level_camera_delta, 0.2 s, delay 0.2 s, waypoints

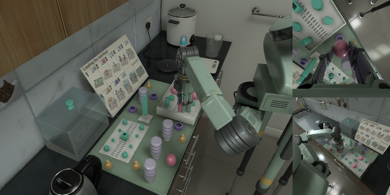R 148 682 773, 0 100 -1, 46 -1 -89, 39. Base. Camera 1701, -1 64 77, 100 2 0

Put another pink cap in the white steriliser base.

R482503598501505500495 B500500500
